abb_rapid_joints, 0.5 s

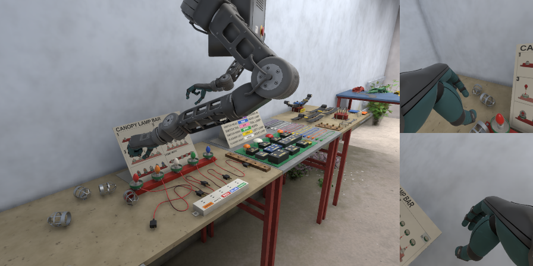R joints -35 82 -37 134 -71 -55 122, 318 -272 326, 57 10 -82, 80 15 58, 42, tips 15 18 124, 24 75 126, 6 75 125, -10 40 66. L joints -55 17 3 122 143 16 -95, 291 305 218, 42 -23 -88, -84 -47 -28, 17, tips 16 -25 124, 17 -69 125, 6 -44 71, -10 -40 63. Torso joints 671. Base. Camera -251 978 588, 37 -87 -32, -92 -38 -2
T_ROB_R: MoveAbsJ [-35.3,81.9,-36.7,134.4,-70.8,-55.1,122.3], vmax, fine, tool0;
T_ROB_R: g_MoveTo 42.1;
T_ROB_R: Set_thumb [15.1,18.0,124.5];
T_ROB_R: Set_index [23.5,75.1,125.8];
T_ROB_R: Set_middle [6.4,75.1,124.8];
T_ROB_R: Set_ring [-9.8,40.1,65.9];
T_ROB_L: MoveAbsJ [-54.5,17.2,2.7,121.9,142.7,15.6,-95.3], vmax, fine, tool0;
T_ROB_L: g_MoveTo 17.0;
T_ROB_L: Set_thumb [16.2,-24.6,123.7];
T_ROB_L: Set_index [16.5,-69.4,124.6];
T_ROB_L: Set_middle [6.2,-43.8,71.2];
T_ROB_L: Set_ring [-9.9,-40.3,63.0];
Set_torso [670.7];
Set_base [0.0,0.0,0.0];

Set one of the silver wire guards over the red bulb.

T_ROB_R: MoveAbsJ [-35.3,81.9,-36.7,134.4,-70.9,-55.1,122.3], vmax, fine, tool0;
T_ROB_R: g_MoveTo 41.6;
T_ROB_R: Set_thumb [14.9,17.7,124.5];
T_ROB_R: Set_ring [-9.9,40.3,65.7];
T_ROB_L: MoveAbsJ [-44.5,2.2,9.5,99.6,143.2,1.6,-79.6], vmax, fine, tool0;
T_ROB_L: g_MoveTo 45.2;
T_ROB_L: Set_thumb [15.1,-5.5,124.0];
T_ROB_L: Set_index [15.2,-88.2,125.2];
T_ROB_L: Set_middle [6.2,-43.8,74.0];
T_ROB_L: Set_ring [-9.9,-40.3,65.9];
